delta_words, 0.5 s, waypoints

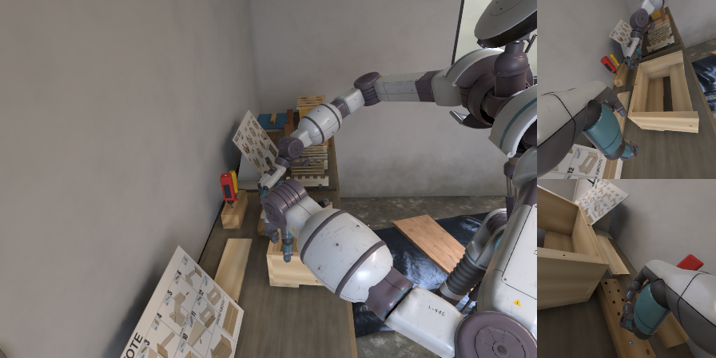R -68 794 1186, -12 99 -10, -78 -15 -61, 0, tips 24 45 133, 28 68 135, 9 55 81. L -27 648 756, 0 100 -1, 39 -1 -92, 41, tips 21 -16 153, 22 -101 155, 8 -54 93. Base. Camera 1704, -5 49 87, 100 9 0

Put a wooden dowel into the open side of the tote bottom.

R right 2 up 100 near 118 ccw 11 open 1t501503499i500497499m500500500 L right 0 open 1t500500500i501500500m501500500 B500500500
